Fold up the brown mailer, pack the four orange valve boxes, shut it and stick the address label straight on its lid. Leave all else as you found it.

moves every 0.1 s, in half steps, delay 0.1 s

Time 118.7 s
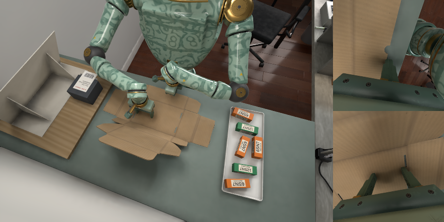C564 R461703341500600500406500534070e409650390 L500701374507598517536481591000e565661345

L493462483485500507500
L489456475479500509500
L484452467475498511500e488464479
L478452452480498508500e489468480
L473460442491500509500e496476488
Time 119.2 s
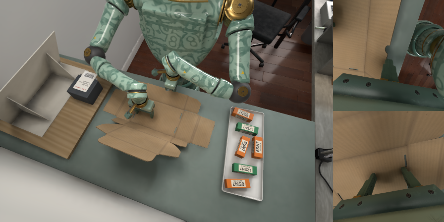C564 R461703340499600499406500534070e409650390 L498691369502600503537496593000e563653340

L474476440502500518500e526514509
L479494446508500533500
L487504456514498542500
L491504457515498545500
L488510445508500530500
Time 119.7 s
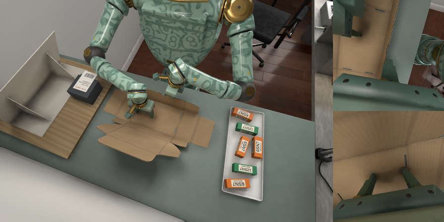C564 R461703340500600500406500534070e409650390 L494686358482598509537498593000e571659344

L483516434e499526522
L479524433500498503500e480518511
L480530442
L488520462
L498502486
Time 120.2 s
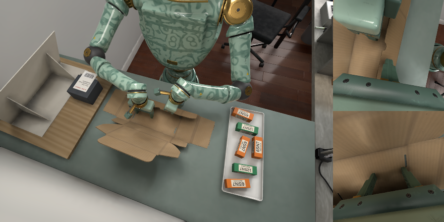C564 R461703340500600500406500534070e409650390 L489691345469594515537498593000e572667351

L515482520503498500500
L533466550511496498500
L551468563522490496500
L564478555528482495500e567484506
L577486533528472495500e584486520
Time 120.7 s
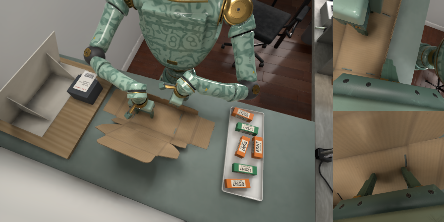C564 R461703340500600500406500534070e409650390 L496686353469592523532487594000e578664349

L586492514528466495500e597482529
L588494504528462495500e601474537
L580494501525464496500e594472540
L552496500515476496500
hold
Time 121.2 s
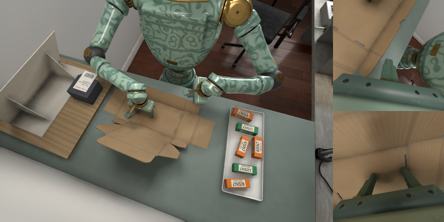C564 R461703340500600500406500534070e409650390 L516684356464587533504466594000e602658357

hold
hold
L500500500
hold
hold
L500500497
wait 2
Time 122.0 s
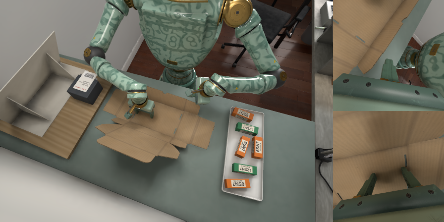C564 R461703340500600500406500534070e409650390 L518684356464587533500464593000e605657359

hold
L529530494494486505500
L554558482489472509500
L545552464493470507500
L512532442499472502500
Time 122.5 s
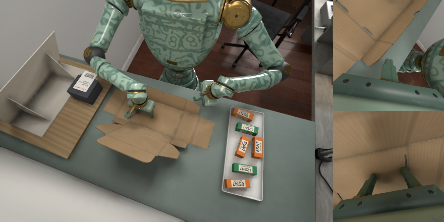C564 R461703340499600499406500534070e409650390 L526692354457587525490468594000e613658367

L479514426504474498500e468522482
L462500429508476496500
L451500441513474492500
L445494461517470493500
L434490483516468494500
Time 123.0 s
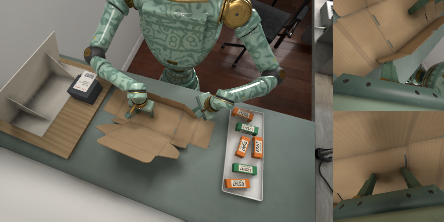C564 R461703340499600500406500534070e409650390 L519693338454587520467463587000e606661363

L435490498516468494500
L438498512516466494500
L441508524516466494500e457520492
L449520540516468494500e465526505
L460526550516470494500e476526513
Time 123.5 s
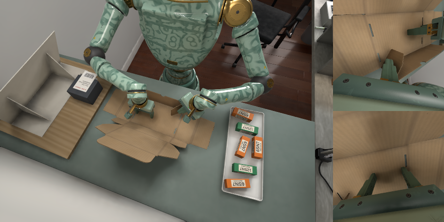C564 R461703340500600500406500534070e409650390 L503693340454586520441453566000e594664356

L477518535510482497500
L495506511
L517488476503498502500
L536476449505496506500
L542476451511488505500
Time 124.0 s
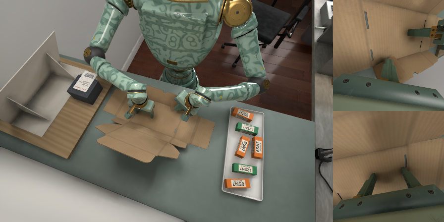C564 R461703340500600500406500534070e409650390 L500695344453586520433451556000e592666357

L535488471516480502500
L531494480517476500500
L532498479517474500500
L540502465514482505500e527494517
L547504445509488511500e524498517
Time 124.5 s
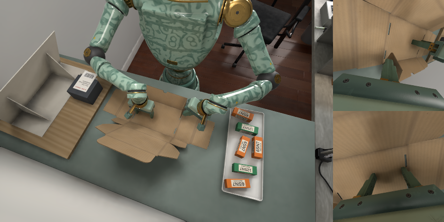C564 R461703340500600500406500534070e409650390 L511691335447582522426442534000e600661358

L550508433506494516500e520498514
L547510430503496517500e510498507
L528506454e503500502
L509502484e500502500
L498500499500500500500
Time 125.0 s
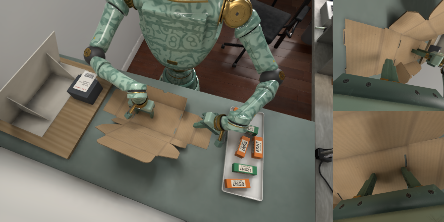C564 R461703340500600500406500534070e409650390 L521693321437574523432433528000e604660361

hold
L499500492
L495498452499498504500
L489498409499494509500
L484498388497492510500
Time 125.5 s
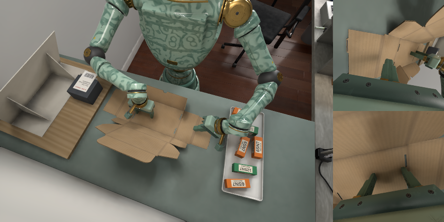C564 R461703340500600500406500534070e409650390 L520693314435572522433431528000e602661359

L479498385495492511500
L468500386495492511500
L455504397496492509500
L434512441496492509500
L424516490496494509500
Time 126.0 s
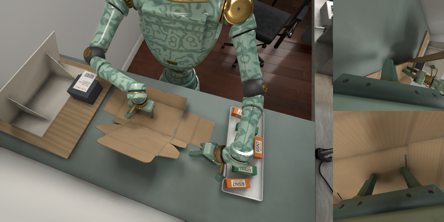C564 R461703340500600500406500534070e409650390 L512693286426566517439425525000e581658345

L455512536494492508500
L494502567491488506500
L519494584490486503500e588550577
L514488588490488503500
L488490587490490497500
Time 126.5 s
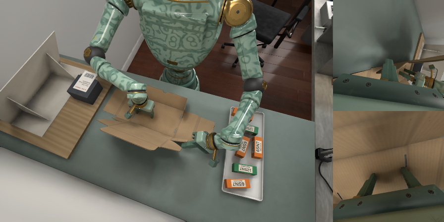C564 R461703340500600500406500534070e409650390 L506693297422562506441423525000e587666355

L459486579489492495500
L430492563490494493500
L416504546492496494500
L417518520489494492500
L426530501487492494500e433530504
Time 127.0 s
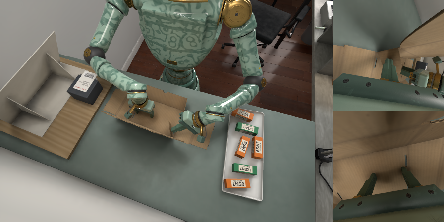C564 R461703340500600500406500534069e409650390 L493691315425566493435429527000e591671363

L450524494491494496500
L488508496496498495500
L536486501500504486500
R498516506500498500495 L568470504502510472500
R489488512500504497500 L574470496505512465500
